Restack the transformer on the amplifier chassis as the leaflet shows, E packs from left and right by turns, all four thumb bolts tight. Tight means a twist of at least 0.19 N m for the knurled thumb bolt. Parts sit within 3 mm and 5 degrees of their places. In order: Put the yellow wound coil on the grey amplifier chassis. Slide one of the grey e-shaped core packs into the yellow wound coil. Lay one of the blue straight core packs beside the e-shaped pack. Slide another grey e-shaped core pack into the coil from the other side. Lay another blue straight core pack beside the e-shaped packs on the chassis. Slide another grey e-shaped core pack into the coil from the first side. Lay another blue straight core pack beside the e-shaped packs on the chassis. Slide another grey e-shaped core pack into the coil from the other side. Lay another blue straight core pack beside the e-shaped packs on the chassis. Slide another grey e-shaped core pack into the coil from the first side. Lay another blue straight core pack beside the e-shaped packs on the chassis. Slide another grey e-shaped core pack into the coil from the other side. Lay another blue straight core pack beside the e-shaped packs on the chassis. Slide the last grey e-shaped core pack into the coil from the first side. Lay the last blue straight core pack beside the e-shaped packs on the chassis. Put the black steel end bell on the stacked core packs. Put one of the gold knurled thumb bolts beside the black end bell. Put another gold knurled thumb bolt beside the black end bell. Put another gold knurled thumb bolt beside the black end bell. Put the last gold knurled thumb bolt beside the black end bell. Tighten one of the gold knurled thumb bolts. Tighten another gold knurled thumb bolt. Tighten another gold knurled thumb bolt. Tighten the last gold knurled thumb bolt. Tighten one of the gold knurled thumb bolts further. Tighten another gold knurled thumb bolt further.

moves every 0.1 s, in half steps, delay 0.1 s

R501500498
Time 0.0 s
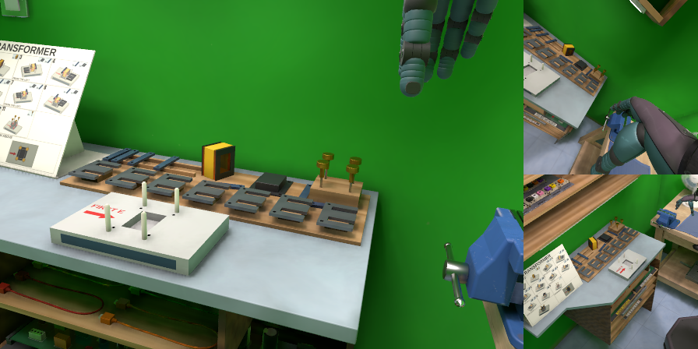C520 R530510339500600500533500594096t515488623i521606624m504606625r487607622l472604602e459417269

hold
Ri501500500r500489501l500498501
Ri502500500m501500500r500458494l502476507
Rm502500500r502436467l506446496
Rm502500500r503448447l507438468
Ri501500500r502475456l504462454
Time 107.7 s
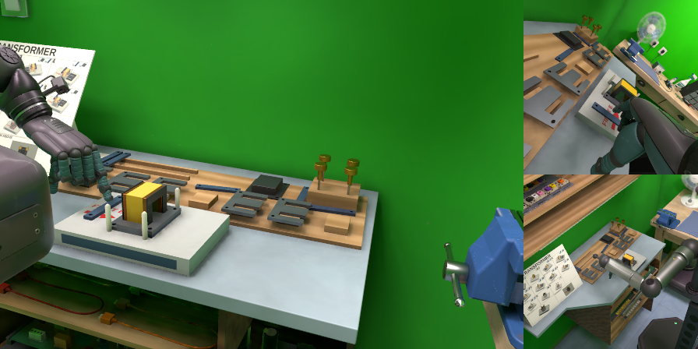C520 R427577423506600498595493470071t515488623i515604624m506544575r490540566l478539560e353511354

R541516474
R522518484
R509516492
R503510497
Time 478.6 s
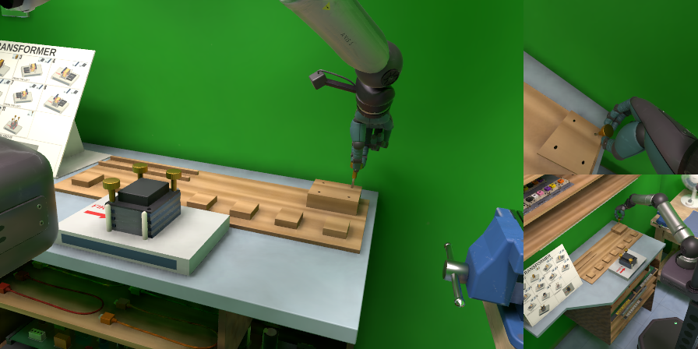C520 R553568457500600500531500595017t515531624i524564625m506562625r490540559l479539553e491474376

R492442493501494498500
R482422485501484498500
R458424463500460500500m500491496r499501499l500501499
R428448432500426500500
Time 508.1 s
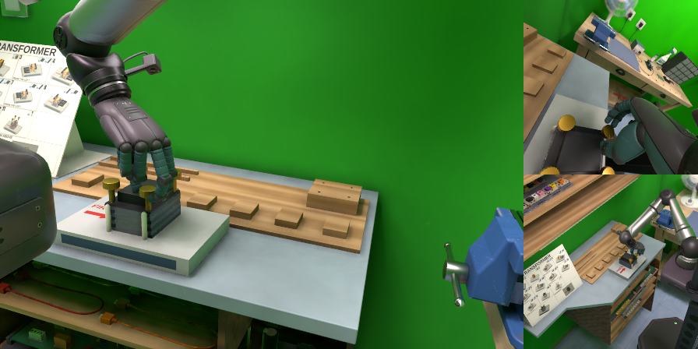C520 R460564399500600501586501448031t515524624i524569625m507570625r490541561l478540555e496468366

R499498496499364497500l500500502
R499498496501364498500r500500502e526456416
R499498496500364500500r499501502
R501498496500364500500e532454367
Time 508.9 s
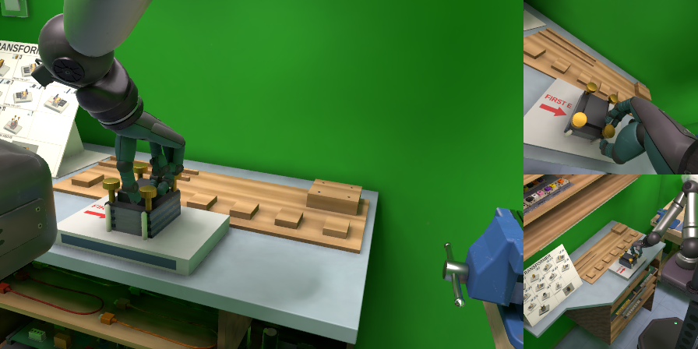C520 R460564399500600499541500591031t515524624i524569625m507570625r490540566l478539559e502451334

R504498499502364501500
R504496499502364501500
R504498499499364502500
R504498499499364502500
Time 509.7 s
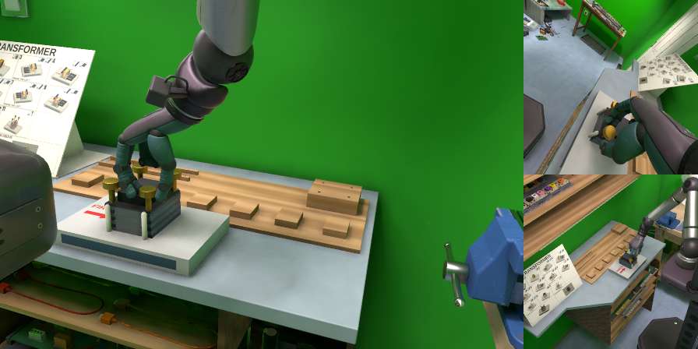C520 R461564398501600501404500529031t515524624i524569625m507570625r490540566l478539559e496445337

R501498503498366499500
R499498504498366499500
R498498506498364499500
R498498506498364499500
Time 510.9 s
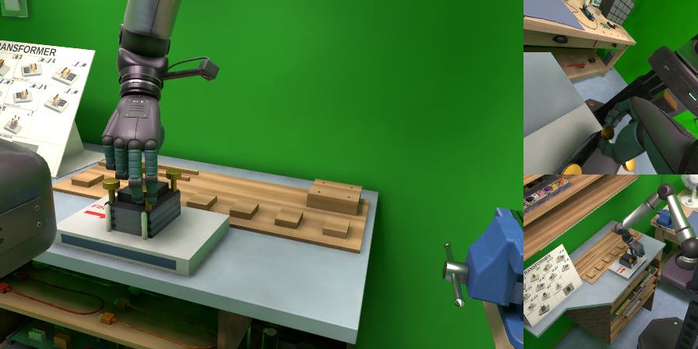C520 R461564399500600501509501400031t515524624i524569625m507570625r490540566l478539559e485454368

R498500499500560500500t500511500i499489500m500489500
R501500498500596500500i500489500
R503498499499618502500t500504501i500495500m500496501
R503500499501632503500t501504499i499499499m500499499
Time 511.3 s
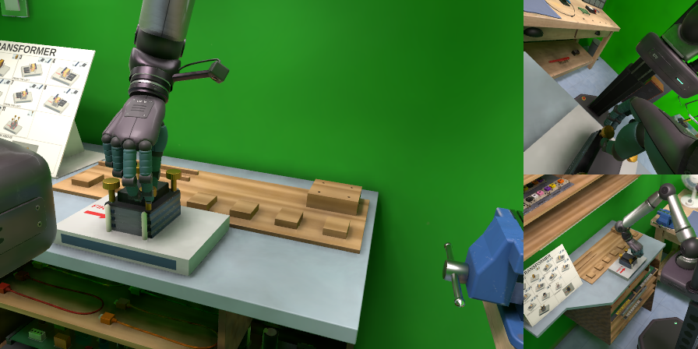C520 R461564399501600500479500402019t514528625i524562626m507562625r490540566l478539559e487454366

R503500499501636503500t503514496i498495498m499495497r500500497l501500498
R503500497502638501500t505522492i498490496m499490495
R501498496502638501500t505523491i498489496m499489495r500500497l501501497
R501498496502638501500t505524492i498486496m499487495r500500497
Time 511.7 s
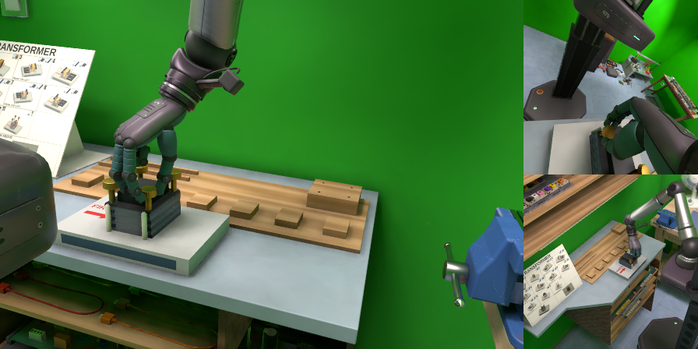C520 R461564399500600500414501449018t514530624i523562625m506563625r490540564l479539558e494452354

R501498496501638503500r500500497l501500498
R501498496501638503500t504523492r500500497l500500498
R499498496502638501500i498486495r500500497l500500498
R499498496500638500500
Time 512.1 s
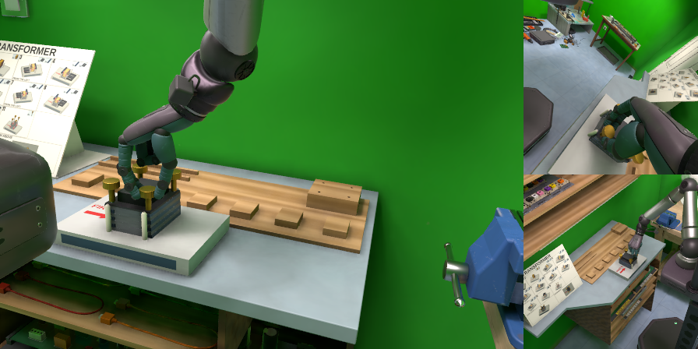C520 R461564399500600500405500530016t514531624i524562626m505562625r491540561l479540555e496446337

R499500496500638500500r500501497l500501498
R499500496500636500500
R499500496501636498500e536538468
R499498496501634498500r499501499l500501499
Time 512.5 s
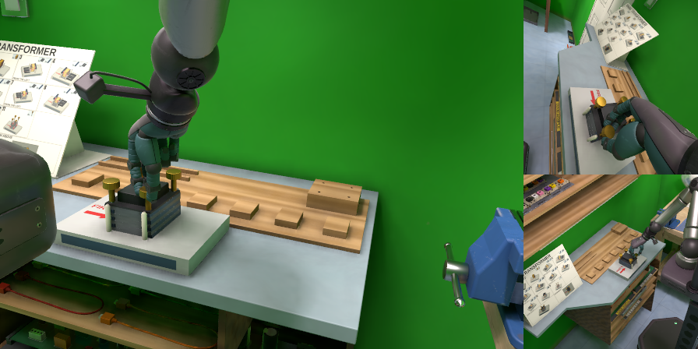C520 R461564399499600500460500592016t514530624i524561626m505561625r491541558l479541553e497443326

R498500493500634500500
R497500495500634500500e521558600
R497498495500634500500r500501499l500501499
R497498495499636497500e486554647
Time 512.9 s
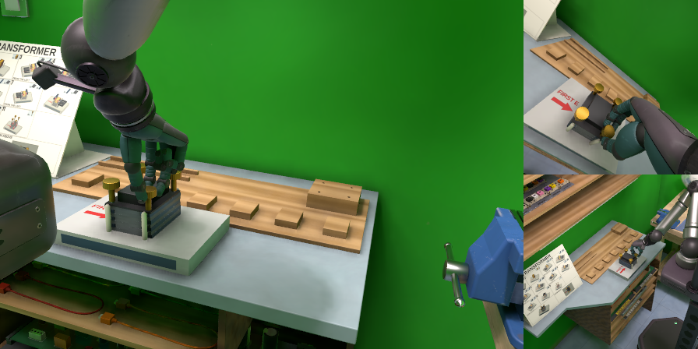C520 R461564399499600501541500591016t514530624i524562626m505561625r490542557l478541552e503453332

R497498497499636497500
R497500497499636497500
R497500497498636499500e474552597
R499498497498636499500
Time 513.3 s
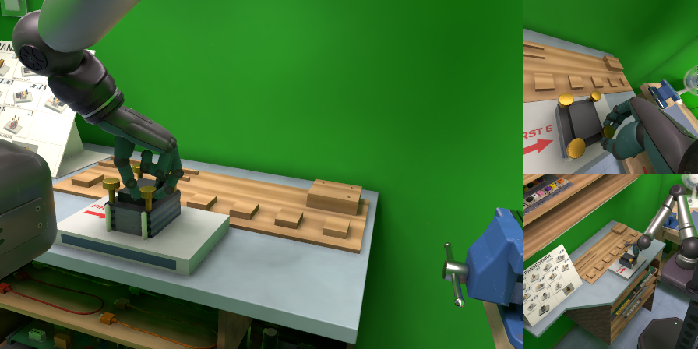C520 R461564399499600501595500531016t515530624i524561626m505561625r490542556l478542551e500462356

R499498497498636499500
R499500497500636500500e484518535
R499500497500636500500
R501498498499636502500
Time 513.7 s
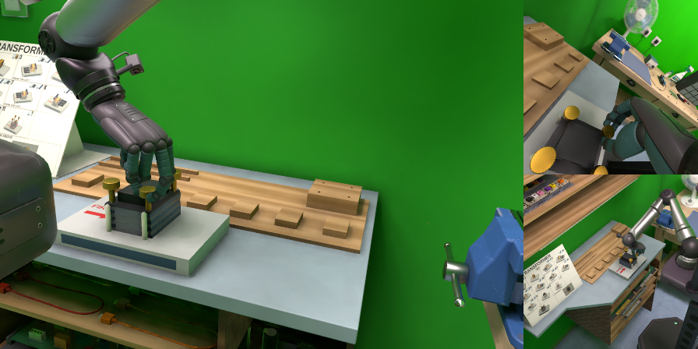C520 R461564399500600501586500449016t514530624i524561626m505561625r490542556l478542551e496469366

R501498498499636502500
R501500498501636503500
R501498498502634501500
R501498496500624500500e547526442
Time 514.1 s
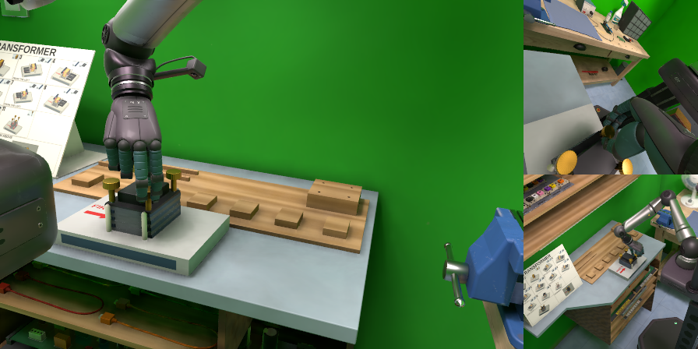C520 R461564399500600500519500402016t513530624i524561626m505561625r490542556l478542551e499471364

R499498496499606502500t506524491m501489495r500501500
R499498496499570502500
R499498496502534501500t509524491
hold
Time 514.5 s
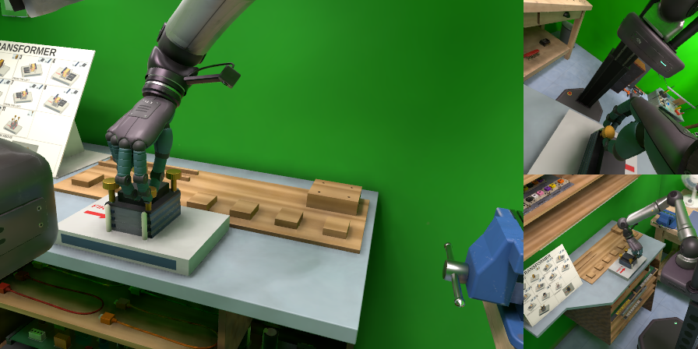C520 R461564399500600500454500411016t511530624i524560625m507562625r490543556l478542551e506475355

R499498497
R499498497500500500500t511525491
Rt509520494i497490497m499491496
Rt503508499i499496499m500496499
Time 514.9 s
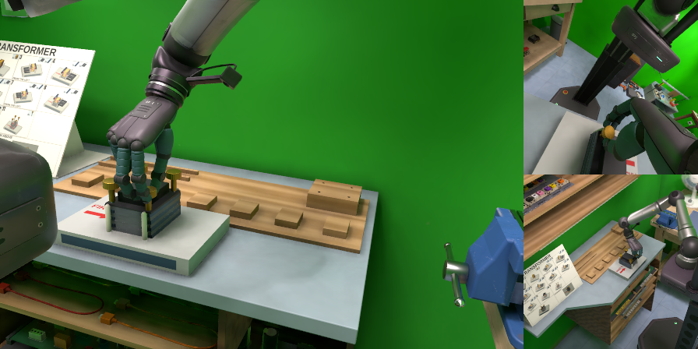C520 R461565399500600500450501413016t511530624i524560625m507562625r490543556l478542551e506475354

Rt500499500i500501500m500501500
Rt500497500i500503500m500503500
Rt500496500i500505500m500505500
Rt503493500i500511500m500509500r500500503l500500502
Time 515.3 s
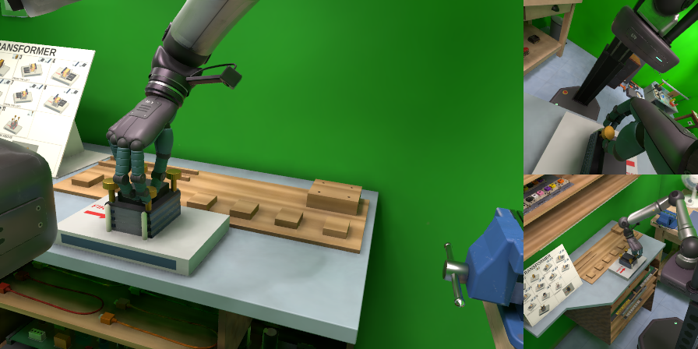C520 R461564399500600500450500413020t510527624i524561626m507563625r490543556l478542551e506474354

Rt504495500i500509500m500507500r500500504l501498505
Rt503498500i499505500m500504500r500496505l501497506
Rt502500500r500498505l500498503
Rt501501500r500500503l500500502
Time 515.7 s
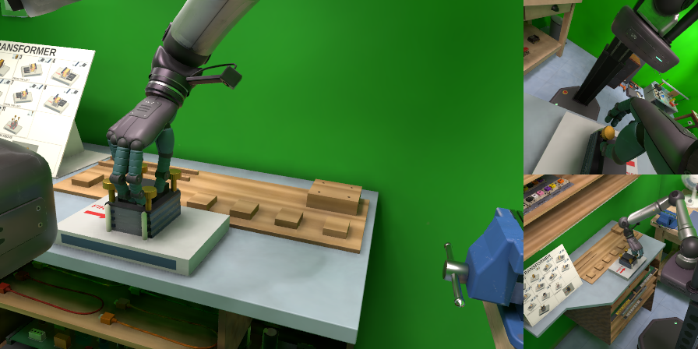C520 R461564399500600500450500413035t514522624i524571626m507571625r490542560l479540555e506474354

R499496497r500501503l500500502
R499478497m499500500r500500502
R499458497500496500500r500499503
R497456501500466500500r500499501l500500501e487484513
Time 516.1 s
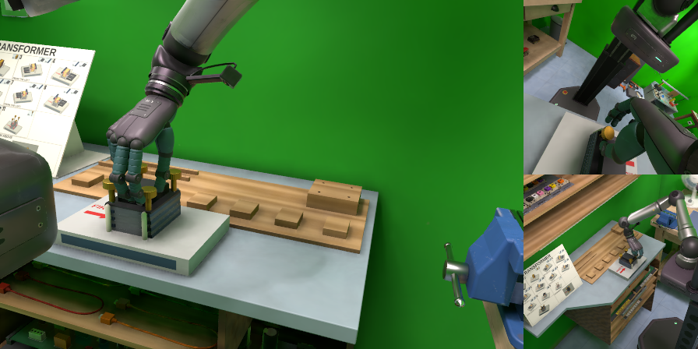C520 R461563399500600500450500413034t515523624i523571626m507571625r490541564l478540558e506474354

R496470507500428500500r500499501e476494540
R494486513500396500500e464500562
R493494515501378498500l501499501e457490564
R493496515501372498500e444464559
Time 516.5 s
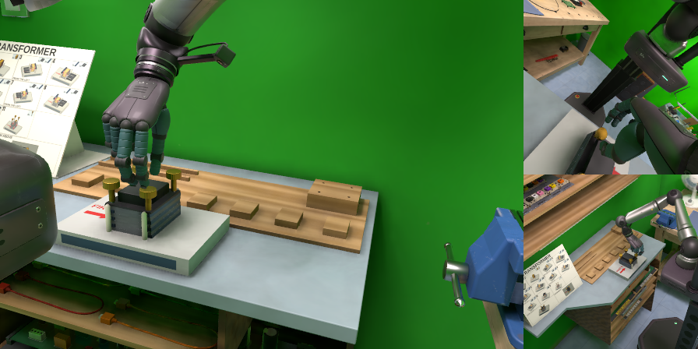C520 R460558400500600501484501401034t515523624i523571626m506571625r490540566l478540559e503472358

R493498515499368497500e446456547
R493498515499368497500e456460532
R493498515498368499500e472470514
R493498515500368500500e487472496
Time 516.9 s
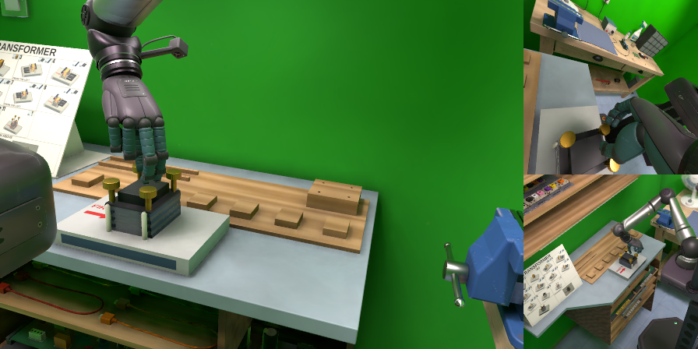C520 R459557403500600500560500420034t515523624i523571626m506571625r490540566l479539560e494466367

R494498513500368500500e496470480
R494498513501368498500e508468463
R494498513501370498500e518466445
R494498513501370498500e529468427
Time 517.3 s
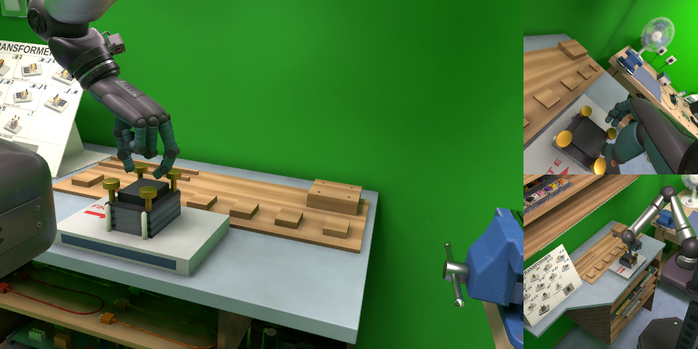C520 R458557406500600500599500490034t515523624i523571626m506571625r490540566l479539560e493460364

R494500513500368500500e536470406
R494500513500368500500e541474389
R494498513502368501500e540478376
R494498513502368501500e531480375
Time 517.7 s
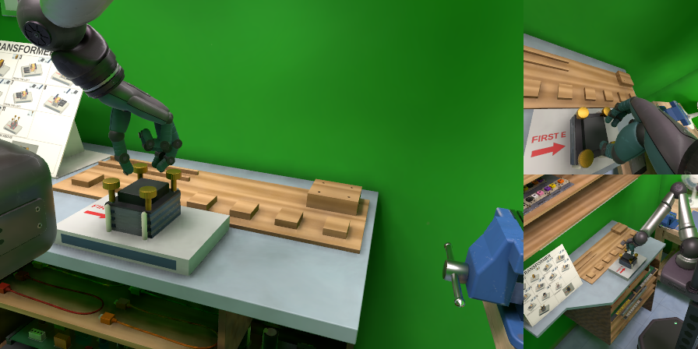C520 R457557409500600499576500565034t515523624i523571626m506571625r490540566l479539560e498455350

R496498511502370501500e513472393
R498498512502386501500e489460431
R499498510501406503500e462442475
R497500509501422503500e426420519
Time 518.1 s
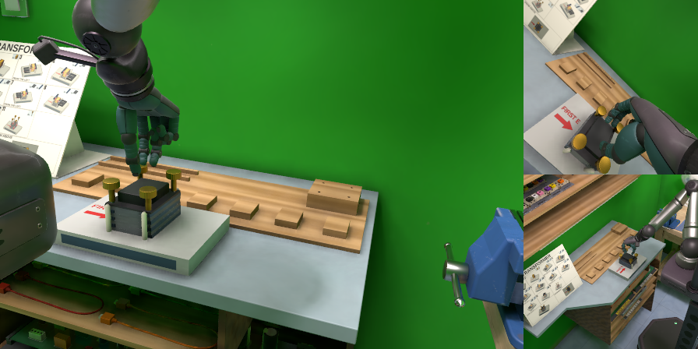C520 R456558411501600499506501600034t515523624i523571626m506571625r490540566l479539560e501449332

R498498512501426503500e382402562
R497494514502426501500e373414582
R498490512502424501500e398448578
R497492509501420503500
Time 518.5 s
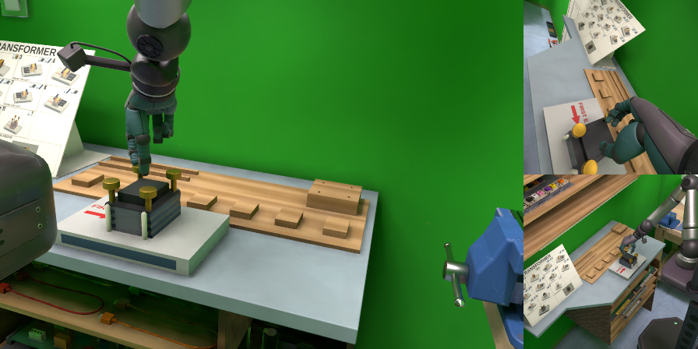C520 R455558413501600500459500591034t515523624i523571626m506571625r490540566l479539560e484434340

R497496508499404502500
R495500509498386499500
R494500511498372499500
R494500511498368499500e500550582
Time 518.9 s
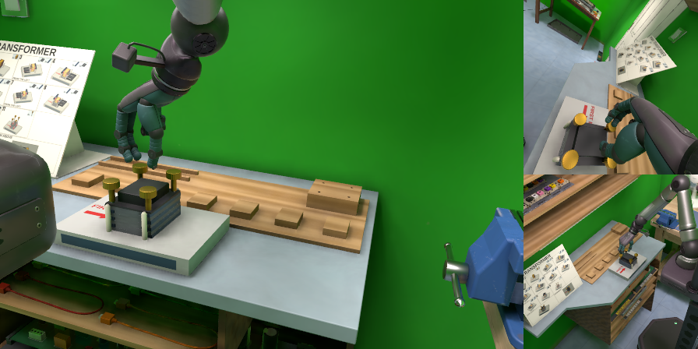C520 R454557415500600501415500553034t515523624i523571626m506571625r490540566l479539560e476434352

R494500511498368499500e493554584
R494500513498370499500e482554585
R491500514498370499500
R491498514498368499500
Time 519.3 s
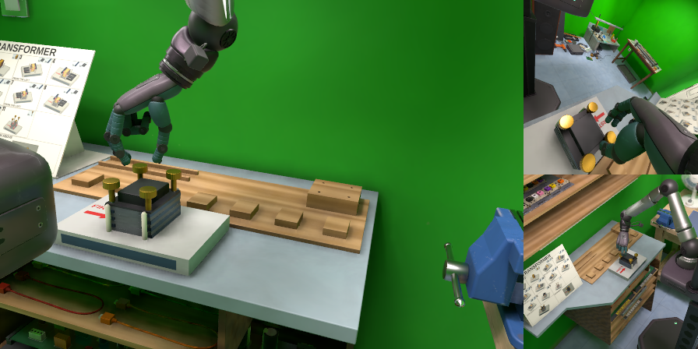C520 R454557418500600501403501475034t515523624i523571626m506571625r490540566l479539560e475443366

R491498514498368499500
R491498514500370500500
R492498512500380500500
R492500510500394500500
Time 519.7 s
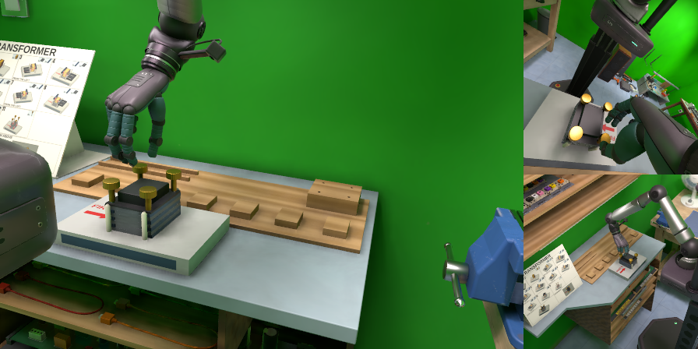C520 R453557421500600501452501412034t515523624i523571626m506571625r490540566l479539560e469451378

R494506506500420500500e484518522
R494516504500448500500e508526515
R498524499500474500500e519532513
R501528498501490498500e520530511
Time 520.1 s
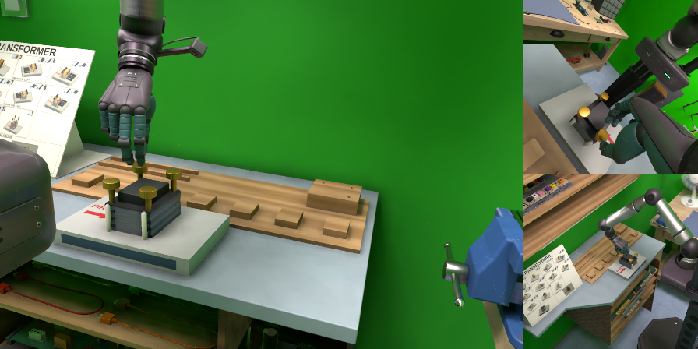C520 R452558422500600500504500400034t515523624i523571626m506571625r490540566l479539560e465453382

R501526498
R501520498
hold
hold
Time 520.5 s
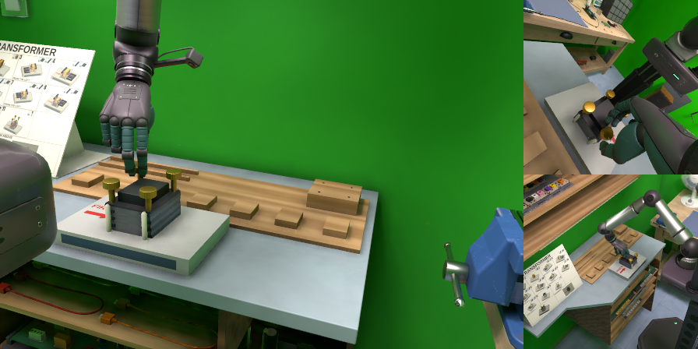C520 R452563423501600500509500400034t515523624i523571626m506571625r490540566l479539560e468458384

hold
R501500498499528502500t500506500i500493500m500494500
R500500500499558502500t500512500i500487500m500488500
R503500499499594502500t500512500i500487500m500488500
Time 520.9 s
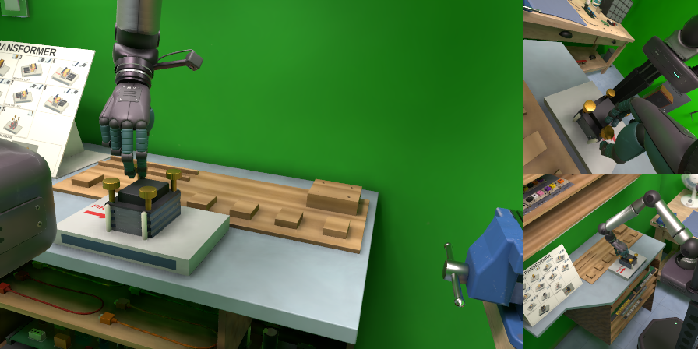C520 R451564423500600500505500400031t515524624i523570626m506570625r490540566l479539560e468458384

R503498499499618502500t500507500i500493500m500494500
R503498497499632502500t502504499i499495499m500498499
R503500499499636502500t504514495i498491496m500494496r500501498l500501498
R503500497500636500500t505523492i497487495m500489495r500500497l500500497
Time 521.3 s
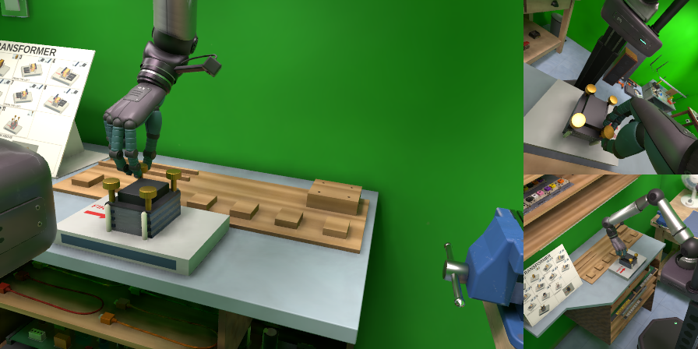C520 R451564423500600500443500418019t513529625i524562627m506563626r490540566l479539560e476458379

R503498497500638500500t505526490i497486494m500488494l501500497
R503498497500638500500t505525491r500500497l501500497
R501498496502638501500r500500497
R501498496502638501500m499488495l500500498e508444425
